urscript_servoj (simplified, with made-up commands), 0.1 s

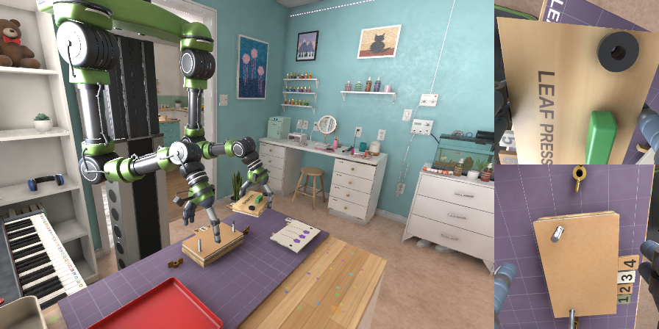R joints -17 -10 120 -16 -74 -156, 447 -139 962, 0 0 -100, -99 13 0, 123, tips 0 -70 146, 12 70 146, -12 70 146. L joints -8 -13 117 -10 -67 -161, 443 183 929, -1 -4 -100, 99 16 -1, 104, tips 0 61 146, 12 -60 147, -12 -60 147. Torso joints 734. Base. Camera 903 -597 1370, -52 80 -30, 83 56 4
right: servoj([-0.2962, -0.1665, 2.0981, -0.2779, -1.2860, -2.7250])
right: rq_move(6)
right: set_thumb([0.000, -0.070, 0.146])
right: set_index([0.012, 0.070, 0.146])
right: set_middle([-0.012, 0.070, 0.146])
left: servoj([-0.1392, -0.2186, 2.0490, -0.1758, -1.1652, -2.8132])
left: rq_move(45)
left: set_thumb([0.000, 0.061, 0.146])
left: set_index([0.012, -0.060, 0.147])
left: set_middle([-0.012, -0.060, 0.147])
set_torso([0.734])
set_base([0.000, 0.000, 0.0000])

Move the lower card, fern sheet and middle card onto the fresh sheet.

right: servoj([-0.2940, -0.1676, 2.0991, -0.2755, -1.2846, -2.7259])
right: rq_move(7)
right: set_thumb([0.000, -0.071, 0.145])
right: set_index([0.012, 0.069, 0.146])
right: set_middle([-0.012, 0.069, 0.146])
left: servoj([-0.1389, -0.2284, 1.9818, -0.1879, -1.0881, -2.7961])
left: rq_move(75)
left: set_thumb([0.000, 0.032, 0.147])
left: set_index([0.012, -0.032, 0.147])
left: set_middle([-0.012, -0.032, 0.147])
